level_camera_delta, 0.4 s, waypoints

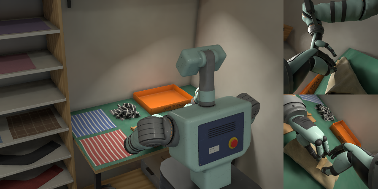R 292 942 1614, 5 100 -7, -55 9 83, 38, tips 13 14 105, 18 65 105, 3 64 105. L 267 964 1593, 58 72 38, -59 70 -40, 1, tips 13 -32 104, 18 -46 105, 3 -47 105. Base. Camera 1013, 1 44 90, 100 -2 0

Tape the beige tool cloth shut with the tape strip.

R497503503493501495500t500500500i500500500m501500500 L500501500500500500504t500504500i500500500m500500500
